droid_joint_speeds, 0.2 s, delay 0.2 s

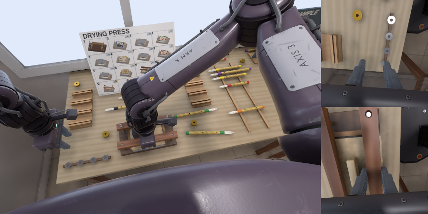R joints 99 8 -120 114 -60 -3 102, 329 -5 870, 1 0 -100, -100 -1 -1, 25. L joints 117 65 -131 127 -70 -1 -122, 361 271 932, -1 0 -100, -100 0 1, 35. Torso joints 761. Base. Head -12 59. Camera 122 -11 1456, 50 -10 -86, -20 -98 0

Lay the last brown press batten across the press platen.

[-0.01, 0.00, -0.01, -0.01, 0.01, -0.01, -0.01, 1.00, 0.00, 0.00, 0.00, -0.01, 0.00, 0.01, -0.01, 0.69, -0.001, 0.000, 0.000, 0.00, 0.00, 0.00]
